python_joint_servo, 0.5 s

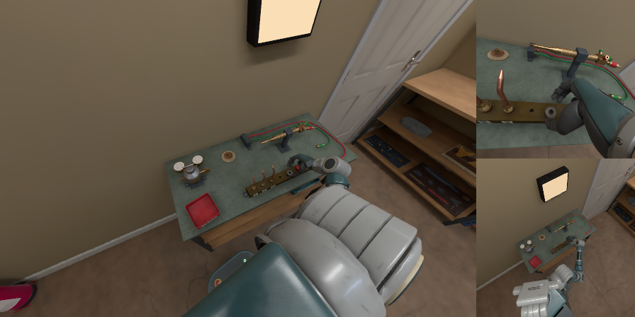R joints -21 13 56 100 56 -69 -17, 286 -493 81, 18 31 -93, 87 -50 0, 43, tips 15 18 124, 24 75 126, 6 76 125, -10 40 66, -21 39 59. Torso joints 881. Base. Head -35 55. Camera 109 -46 752, 47 -33 -82, -57 -82 0
arm.servo_j([-0.365, 0.235, 0.982, 1.742, 0.972, -1.197, -0.289])
arm.gripper.move(0.043)
arm.move_thumb(0.015, 0.018, 0.124)
arm.move_index(0.024, 0.075, 0.126)
arm.move_middle(0.006, 0.076, 0.125)
arm.move_ring(-0.010, 0.040, 0.066)
arm.move_little(-0.021, 0.039, 0.059)
torso.move(0.881)
base.move(0.000, 0.000, 0.000)
head.move(-0.612, 0.959)

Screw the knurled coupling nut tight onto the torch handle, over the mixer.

arm.servo_j([-0.350, 0.223, 0.961, 1.654, 0.982, -1.141, -0.356])
arm.gripper.move(0.028)
arm.move_thumb(0.015, 0.025, 0.124)
arm.move_index(0.024, 0.066, 0.126)
arm.move_middle(0.006, 0.067, 0.125)
arm.move_ring(-0.010, 0.040, 0.065)
